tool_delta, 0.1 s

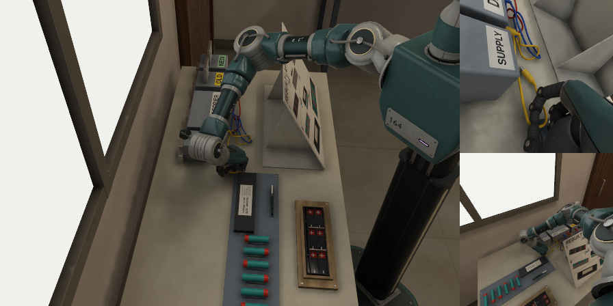R 5 1002 905, 1 100 0, 67 -1 75, 0, tips 21 39 107, 24 51 109, 6 45 63, -10 43 56, -22 42 51. Base. Camera 1012, 0 71 70, 100 -1 0

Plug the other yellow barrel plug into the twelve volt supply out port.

R503500501501501510500t498509495i497493495m500500500r500500500l500500500 B500500500
